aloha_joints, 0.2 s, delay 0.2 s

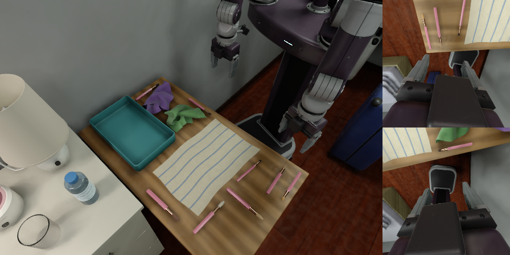R joints -28 25 24 107 1 24 12, 369 -21 200, -1 0 -100, 27 -96 0, 78. L joints 29 28 22 110 1 20 -27, 359 355 183, -1 -1 -100, 4 -100 1, 81. Torso joints 815. Base. Camera 834 550 790, -29 -52 -80, -86 50 -2
[0.508, 0.492, 0.391, 1.924, 0.009, 0.341, -0.476, 0.86, -0.493, 0.445, 0.412, 1.876, 0.014, 0.415, 0.209, 0.83, 0.815, 0.000, 0.000, 0.000]

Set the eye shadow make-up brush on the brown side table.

[0.541, 0.568, 0.405, 1.865, -0.001, 0.309, -0.450, 0.78, -0.446, 0.521, 0.418, 1.808, 0.001, 0.401, -0.122, 0.72, 0.815, 0.000, 0.000, 0.000]
